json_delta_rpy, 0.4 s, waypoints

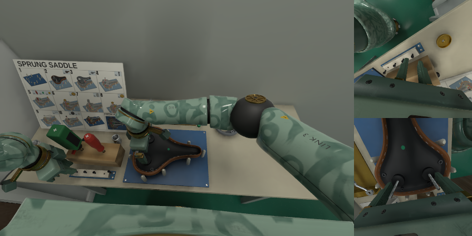R 351 134 74, -1 -1 -100, -100 -1 1, 110. L 257 396 59, 10 -10 -99, 70 71 0, 24. Base. Camera 123 5 615, 56 4 -83, 6 -100 0

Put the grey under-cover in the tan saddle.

{"right": {"position": {"x": -0.6, "y": -0.8, "z": 12.6}, "rotation": {"roll": -0.2, "pitch": 0.1, "yaw": 0.0}}, "left": {"position": {"x": 0.0, "y": -0.1, "z": 0.1}}, "base": {"forward": 0.3, "left": 0.2, "turn_left": 0.0}}
